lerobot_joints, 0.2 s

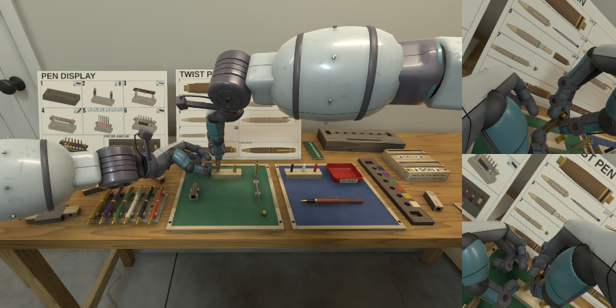R joints 140 28 -101 102 66 -68 72, 806 38 89, -1 1 -100, 99 15 0, 2, tips 21 47 152, 34 69 155, 9 70 154. L joints 125 55 -104 109 37 -13 130, 809 61 45, 7 -91 -41, -99 -13 10, 13, tips 24 -34 134, 26 -81 136, 8 -54 93. Torso joints 276. Base. Head 0 32. Camera 268 -1 421, 85 0 -53, 0 -100 0
{"right_j1.pos": 140.4, "right_j2.pos": 28.3, "right_j3.pos": -101.3, "right_j4.pos": 102.1, "right_j5.pos": 66.3, "right_j6.pos": -68.5, "right_j7.pos": 72.4, "right_grip.pos": 2, "right_thumb_x.pos": 20.9, "right_thumb_y.pos": 46.6, "right_thumb_z.pos": 152.4, "right_index_x.pos": 34.0, "right_index_y.pos": 68.9, "right_index_z.pos": 154.6, "right_middle_x.pos": 8.9, "right_middle_y.pos": 69.8, "right_middle_z.pos": 154.2, "left_j1.pos": 124.8, "left_j2.pos": 55.3, "left_j3.pos": -104.2, "left_j4.pos": 109.3, "left_j5.pos": 37.0, "left_j6.pos": -12.6, "left_j7.pos": 130.0, "left_grip.pos": 11, "left_thumb_x.pos": 24.0, "left_thumb_y.pos": -34.4, "left_thumb_z.pos": 133.7, "left_index_x.pos": 26.0, "left_index_y.pos": -81.4, "left_index_z.pos": 135.6, "left_middle_x.pos": 8.4, "left_middle_y.pos": -54.5, "left_middle_z.pos": 92.6, "t1.pos": 276.4, "forward.pos": 0.0, "left.pos": 0.0, "turn_left.pos": 0.0, "pan.pos": 0.2, "tilt.pos": 32.3}

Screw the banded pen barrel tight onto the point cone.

{"right_j1.pos": 141.3, "right_j2.pos": 21.3, "right_j3.pos": -102.7, "right_j4.pos": 98.8, "right_j5.pos": 66.1, "right_j6.pos": -85.8, "right_j7.pos": 98.6, "right_grip.pos": 0, "right_thumb_x.pos": 22.1, "right_thumb_y.pos": 55.7, "right_thumb_z.pos": 149.4, "right_index_x.pos": 32.3, "right_index_y.pos": 63.0, "right_index_z.pos": 152.6, "right_middle_x.pos": 8.7, "right_middle_y.pos": 65.8, "right_middle_z.pos": 152.0, "left_j1.pos": 124.6, "left_j2.pos": 55.3, "left_j3.pos": -104.2, "left_j4.pos": 109.1, "left_j5.pos": 36.9, "left_j6.pos": -12.5, "left_j7.pos": 130.0, "left_grip.pos": 11, "left_thumb_x.pos": 24.0, "left_thumb_y.pos": -34.5, "left_thumb_z.pos": 133.7, "left_index_x.pos": 26.1, "left_index_y.pos": -80.8, "left_index_z.pos": 135.5, "left_middle_x.pos": 8.4, "left_middle_y.pos": -54.0, "left_middle_z.pos": 91.9, "t1.pos": 277.0, "forward.pos": -0.1, "left.pos": 0.2, "turn_left.pos": 0.0, "pan.pos": 0.2, "tilt.pos": 32.4}
